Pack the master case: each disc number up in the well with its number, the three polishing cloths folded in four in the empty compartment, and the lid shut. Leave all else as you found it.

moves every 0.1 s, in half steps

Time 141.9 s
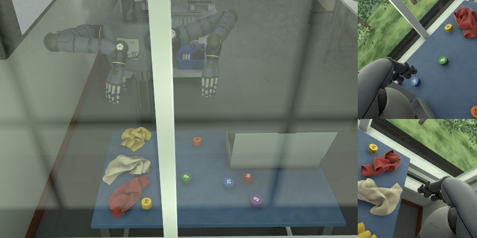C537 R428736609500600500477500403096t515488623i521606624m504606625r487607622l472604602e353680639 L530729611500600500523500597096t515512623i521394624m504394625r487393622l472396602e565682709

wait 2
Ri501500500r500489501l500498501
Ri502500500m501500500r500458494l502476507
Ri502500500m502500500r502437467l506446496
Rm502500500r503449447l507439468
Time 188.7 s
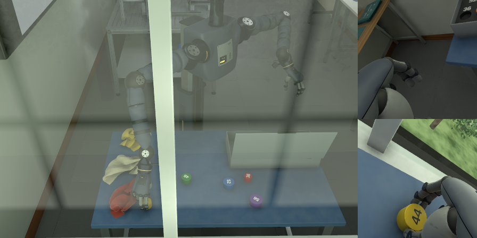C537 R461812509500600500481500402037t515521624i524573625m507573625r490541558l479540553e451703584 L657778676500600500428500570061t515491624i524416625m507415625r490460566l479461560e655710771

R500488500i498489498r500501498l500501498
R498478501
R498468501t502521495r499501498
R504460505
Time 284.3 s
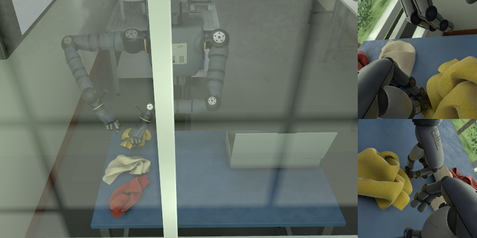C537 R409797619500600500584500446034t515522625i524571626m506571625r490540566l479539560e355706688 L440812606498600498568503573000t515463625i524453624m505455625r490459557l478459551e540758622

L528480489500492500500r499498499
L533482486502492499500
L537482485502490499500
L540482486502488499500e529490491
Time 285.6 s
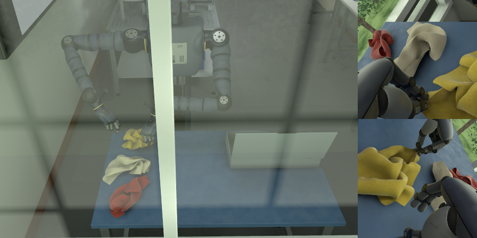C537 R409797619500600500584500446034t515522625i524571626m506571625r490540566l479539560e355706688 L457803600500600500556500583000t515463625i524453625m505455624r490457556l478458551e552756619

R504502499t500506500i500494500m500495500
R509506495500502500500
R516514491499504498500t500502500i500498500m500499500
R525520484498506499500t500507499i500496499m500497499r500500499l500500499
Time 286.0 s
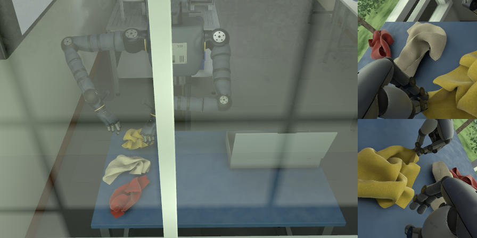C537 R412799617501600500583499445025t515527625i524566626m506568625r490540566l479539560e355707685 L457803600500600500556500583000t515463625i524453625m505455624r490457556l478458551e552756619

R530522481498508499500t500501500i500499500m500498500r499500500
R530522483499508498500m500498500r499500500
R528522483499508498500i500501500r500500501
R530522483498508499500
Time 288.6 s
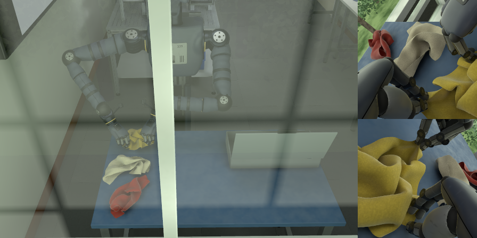C537 R424815609502600498577497437007t515534625i524556626m506556625r490540566l478539560e359717667 L457803600500600500556500583000t515463625i524453625m505455624r490457556l478458551e552756619

Rt500508499i500494500m500495500
Rt500508499i500494499m500495500
Rt500507500i500494499m500494500
Rt500506500m500495500
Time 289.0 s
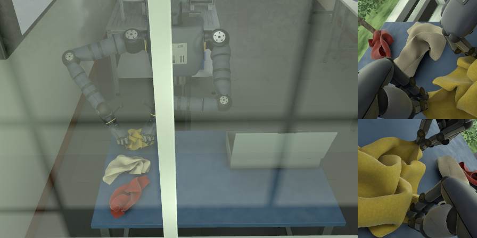C537 R424815609502600498577497437000t515540625i524550625m507550626r490540566l478539560e359717667 L457803600500600500556500583000t515463625i524453625m505455624r490457556l478458551e552756619

Rt500507499
Rt501514495i498495498m499493496r500500499l501500499
R500502500t502526490i495488495m498488493r500500497l501500497
R498498501t503534484i494485493m497484490
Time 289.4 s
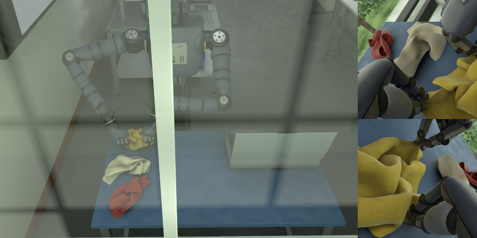C537 R424815609502600498577497437000t515543625i524549625m507549626r490540565l479539559e359717667 L457803600500600500556500583000t515463625i524453625m505455624r490457556l478458551e552756619

R500490500t503532485r500500497l501500497
R500482500i495485493r500500497l501500497
R500476500t503531485r500500497
R498476499r500500497l500500498
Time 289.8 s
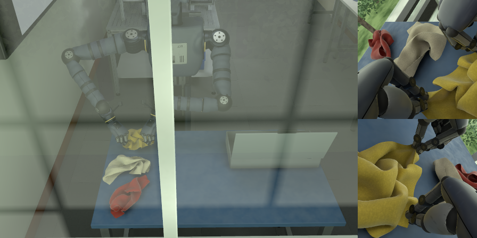C537 R424811609502600498577497437000t516545625i525547625m507548626r490540560l479539555e359716668 L457803600500600500556500583000t515463625i524453625m505455624r490457556l478458551e552756619

R499480498r500501497l500500498
R500486500t499499499i498503500m499503499r500502500l500501500
R500490500r500501503l500501502
Ri499502500r500500505l500500504
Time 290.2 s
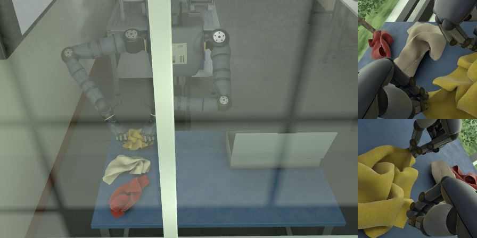C537 R424808609502600498577497437000t515543625i524551625m506551625r490541561l479540555e358714670 L457803600500600500556500583000t515463625i524453625m505455624r490457556l478458551e552756619

Rt501510497i498495499m500496498r499500501l500500501
Rt500505498i499497499m500497499r499500497l500501498
Ri499497499r500500497l500501498
Rt500501499i500499499m500499500r500500499
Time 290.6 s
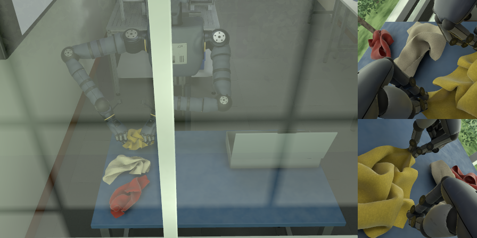C537 R424808609502600498577497437000t515542624i523549625m506550625r490541560l478541554e358714670 L457803600500600500556500583000t515463625i524453625m505455624r490457556l478458551e552756619

Rt501503499r500500502l501499502
Rr500500503
hold
Rl500500501
Rr500500501l500500501
hold
Ri501502500
hold
Rt500503499
Rr500500501
Rl500500501
hold
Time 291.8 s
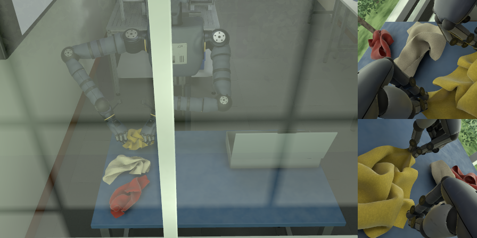C537 R424808609502600498577497437000t515541625i524548625m506550625r490541564l478539558e358714670 L457803600500600500556500583000t515463625i524453625m505455624r490457556l478458551e552756619

hold
hold
Ri501503501
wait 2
Ri500501500
Rt500503499
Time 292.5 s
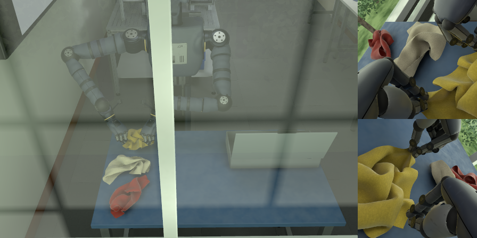C537 R424808609502600498577497437000t515541624i524549625m506550625r490541564l478539558e358714670 L457803600500600500556500583000t515463625i524453625m505455624r490457556l478458551e552756619

Rl501500499
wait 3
Rt500503498
Ri501502500
Rr500500499
Rt500504498i501504501m500499499
R500500500498498499500t500499500i501507501m500504500
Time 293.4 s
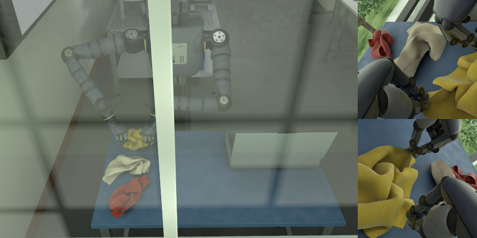C537 R424808609502600498577497437000t515541624i524548625m506550625r490541564l479539557e358714670 L457803600500600500556500583000t515463625i524453625m505455624r490457556l478458551e552756619

R502498499497496497500t499487501i503516502m500515501r500500501l500500501
R504498501496494493500t499476501i502524502m501523502r500500502l500500502
R505498503495490491500t500477500i500524499m500519500
R502498501495490489500i499515498m500513499r500500502
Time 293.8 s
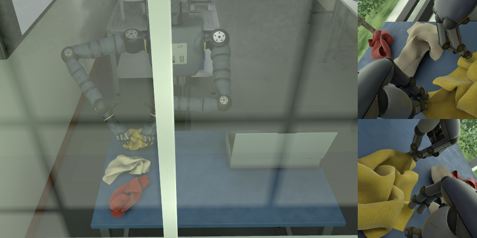C537 R424808609507600495580492441034t514521625i526570627m507570626r490541565l479539559e358714670 L457803600500600500556500583000t515463625i524453625m505455624r490457556l478458551e552756619

R504498501493490490500t501495499
R504498501493490492500t500499500i499502499
R504498501493490492500
R506498500495490489500
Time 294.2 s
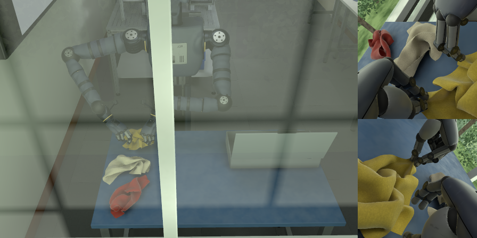C537 R425807609514599492583484446045t515516624i524577625m507576625r490541566l479539559e358716673 L457803600500600500556500583000t515463625i524453625m505455624r490457556l478458551e552756619

R506498500495490489500t501501500i499499500
R506498500493490490500
R507498502493490490500i500499500
R504498501493490490500
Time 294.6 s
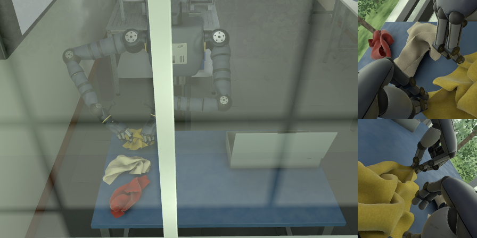C537 R427807609523597488585474454044t515517624i523576625m507576625r490541566l479539559e358719675 L457803600500600500556500583000t515463625i524453625m505455624r490457556l478458551e552756619

R504498501493490490500
R506500500495492491500
R504504499496494493500
R502512499496496495500
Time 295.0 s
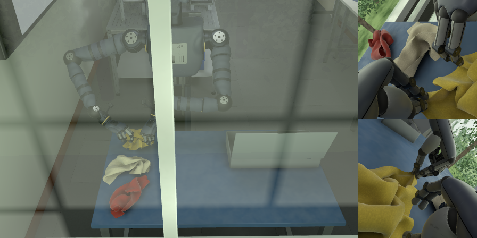C537 R428807609530594486586467461044t515517624i524576625m507576625r490541566l479539559e358722675 L457803600500600500556500583000t515463625i524453625m505455624r490457556l478458551e552756619

R501518502
R502518501500498500500
R500518500
R500516500e505518503
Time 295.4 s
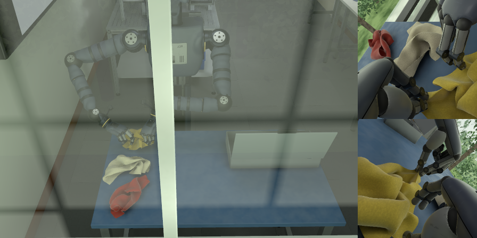C537 R428811609531594486586466462044t515517624i524576625m507576625r490541566l479539559e359725674 L457803600500600500556500583000t515463625i524453625m505455624r490457556l478458551e552756619

R500512500
R501508502
R500504500
R500504500
hold
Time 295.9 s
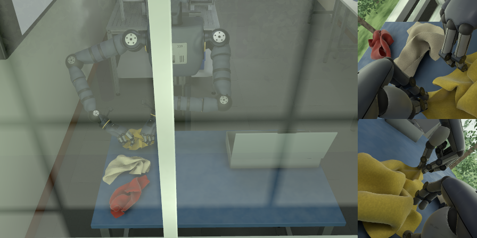C537 R428813609531594486586466462043t515518624i524576625m507576625r490541566l479539559e360727675 L457803600500600500556500583000t515463625i524453625m505455624r490457556l478458551e552756619

Rt499499501
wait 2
L505500496
L510502493
L518504490
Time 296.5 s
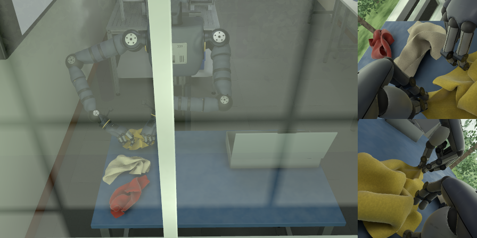C537 R428813609531594486586466462042t515519624i524576625m507576625r490541566l479539559e360726675 L458803600500600500556500583000t515463625i524453625m505455624r490457556l478458551e553756619

Rt499497500 L521504487
L525504486
L525504486
L527506486
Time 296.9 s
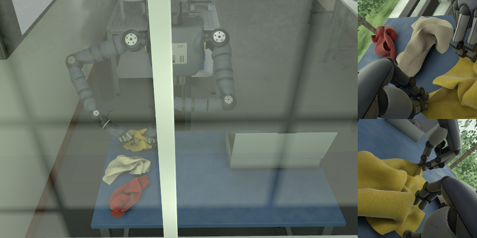C537 R428813609531594486586466462043t515518624i524576625m507576625r490541566l479539559e360727675 L463804597500600500556500583000t515463625i524453625m505455624r490457556l478458551e559756619

Rt499497500 L525506486
L525504486
L525504486e522490496
Rt500496501 L523504487
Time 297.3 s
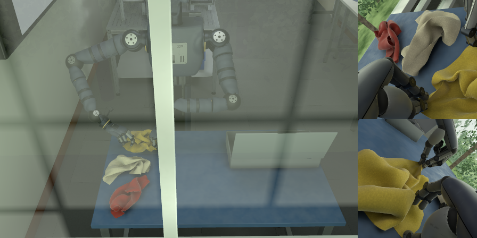C537 R428813609531594486586466462043t515518624i524576625m507576625r490541566l479539559e360727675 L469805594500600500556500583000t515463625i524453625m505455624r490457556l478458551e564755619

L516502489
L509502495
hold
hold
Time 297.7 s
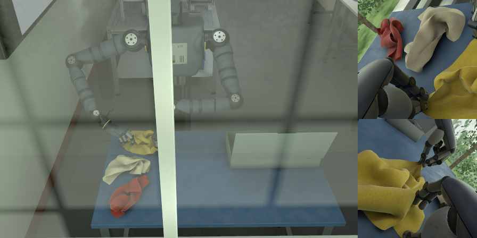C537 R428812609531594486586466462043t515518625i524576625m507576625r490541566l479539559e360727675 L471805593500600500556500583000t515463625i524453625m505455624r490457556l478458551e566754619

Rt499496500
Rt499499500i500498500m500498500
R499504498501502502500t500505499r500500499
R499504498503504503500t501512498i499495499m500495499r500500497l500500498e501506504
R501506498506508507500t501516497i499493499m500494498e501504502
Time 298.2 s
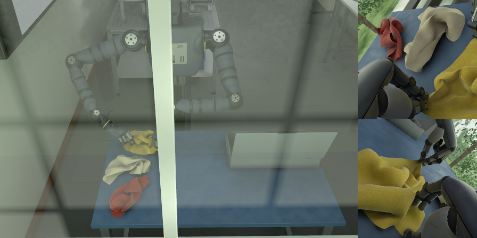C537 R428813609529595487586468461036t515523624i524574625m507574625r490541565l479539559e360727675 L471806593500600500556500583000t515463625i524453625m505455624r490457556l478458551e566754619

R503504497507510510500t500497501i500501501m500501501r500500501l500500501
R503502497506510513500m500503501
R501502498506510513500
R499504498507510510500t499493501i500501500
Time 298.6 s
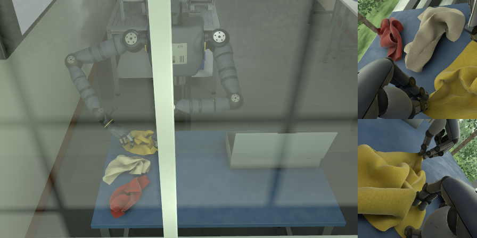C537 R428814608520597490585477453035t516524624i524574626m507574625r490541566l479539560e360725673 L471805593500600500556500583000t515463625i524453625m505455624r490457556l478458551e566754619

Rt499493500
R500504500501502502500t499493500
Rt499493500
Rt499493501
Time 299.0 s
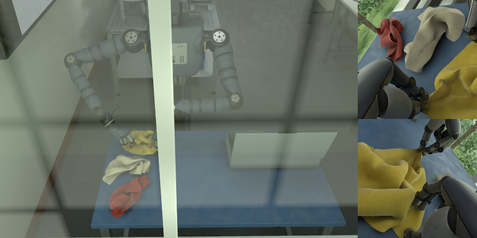C537 R428814608517598490584480450038t515521624i523574626m507574625r490541566l479539560e359723672 L471805593500600500556500583000t515463625i524453625m505455624r490457556l478458551e566754619

R500500500
Rt500494501
hold
hold
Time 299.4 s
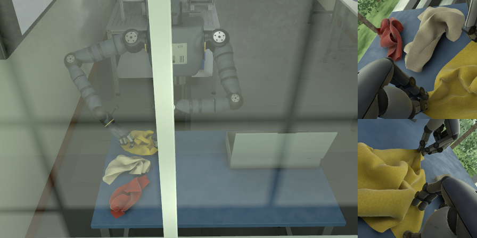C537 R428813608517598491584480450041t515518624i523574626m507574625r490541566l479539560e359723672 L471806593500600500556500583000t515463625i524453625m505455624r490457556l478458551e566754619

hold
Rt500498500
Rt500503500i500495500m500496500
Rt500505500i500494500
Rt500505500i500494500m500495500
Rt500505500i500494500m500495500
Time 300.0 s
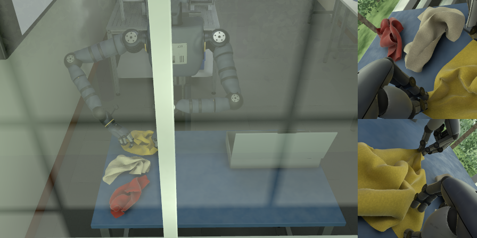C537 R428814608517598491584480450033t515521624i523569626m507570625r490541566l479539560e359723672 L471805593500600500556500583000t515463625i524453625m505455624r490457556l478458551e566754619

Rt500504500i500494500
Rt500504500i500494500m500495500
Rt500505500i500494500m500495500
Rt500505500i500494500m500495500
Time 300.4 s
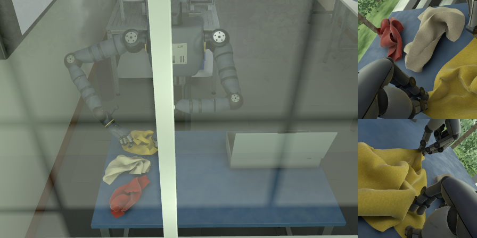C537 R428814608517598491585480450023t515525624i523562626m507565625r490541566l479539560e359723672 L471806593500600500556500583000t515463625i524453625m505455624r490457556l478458551e566754619

Rt500505500i500494500m500495500
Rt500505500i500493499m500495500
Rt500505500i500493499m500495500
Rt500505500i500494500m500495500
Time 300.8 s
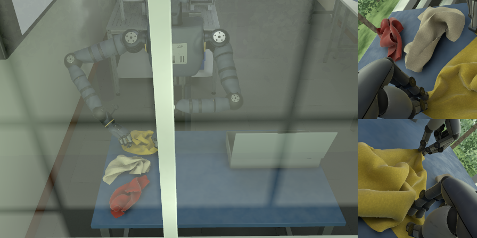C537 R428814608518598491584480450008t515532624i524553625m507558625r490541566l479539560e359723672 L471805593500600500556500583000t515463625i524453625m505455624r490457556l478458551e566754619

Rt500505500i500495500m500495500
Rt500505500i500495499m500495500
Rt500505500m500495500
Rt500505500m500495500
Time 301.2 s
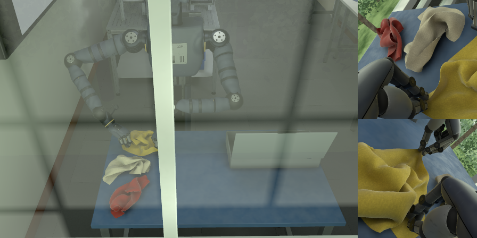C537 R428814608518598491584480450000t515538625i524548625m507552625r490541566l479539560e359723672 L471805593500600500556500583000t515463625i524453625m505455624r490457556l478458551e566754619

Rt500506500m500495500
Rt500507500m500496500
Rt500507499
Rt501509497i498496499m499496498
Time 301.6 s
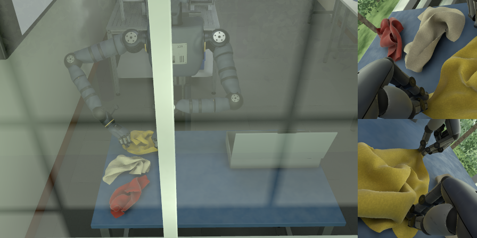C537 R428814608518598491584480450000t515541626i524549625m507549626r490541566l479539560e359723672 L471806593500600500556500583000t515463625i524453625m505455624r490457556l478458551e566754619

Rt502519492i497491496m498490494r500500497l500500498
Rt503528487i495486494m498486492l501500497
Rt504530485i494485493m499485491r500500497
Rt504528486r500500497l501501497
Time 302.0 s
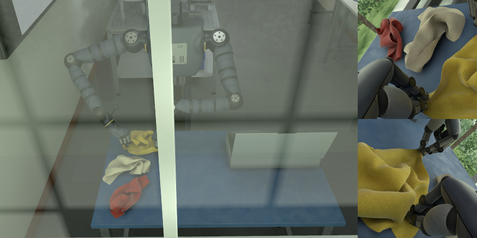C537 R428814608518598491584480450000t515545624i524548625m505546625r490541563l479539557e359723672 L471806593500600500556500583000t515463625i524453625m505455624r490457556l478458551e566754619

hold
Rt503526487i494487494m499488492r500500497l500500498
Rr500500497l500500498
Rl500500498
Rr500501497l500501498
Rl500501498
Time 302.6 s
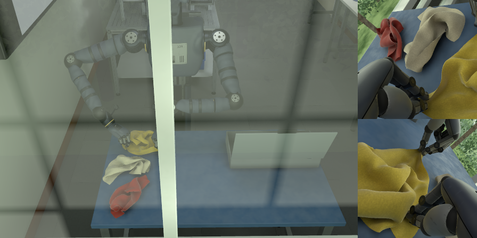C537 R428814608518598491584480450000t515545624i524547625m506546625r491541558l479541553e359723672 L471806593500600500556500583000t515463625i524453625m505455624r490457556l478458551e566754619

hold
Rt503520490i496491496m499492494r499500500
R500498500501502502500t501500497i500505500m500508499r500498503l501498502
R500496500503504503500t500480500i501521501m501525501r500499506l501498506
R501496498504504505500t500474501i501524501m501527501l500499504
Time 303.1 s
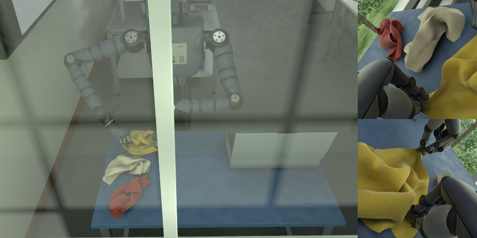C537 R428813608516598491584482449000t515542623i524553626m506554624r490540560l479539554e359722671 L471806593500600500556500583000t515463625i524453625m505455624r490457556l478458551e566754619

R501496498504504505500i500520500m500521501r500500504l500500503
R501496498504506505500i499512499l500500502
R500496500504506505500r500500502
R501494498502504506500m500501500r500500502l500500502
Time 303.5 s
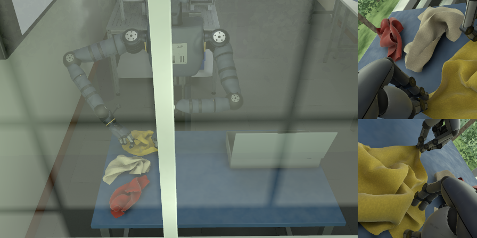C537 R428813608512599493583486445040t515519624i524574626m506575625r490540564l479539558e359720669 L471806593500600500556500583000t515463625i524453625m505455624r490457556l478458551e566754619

R501494498504504507500
R501496498504506507500
R499496498504506505500
R500496500504506505500e500492494
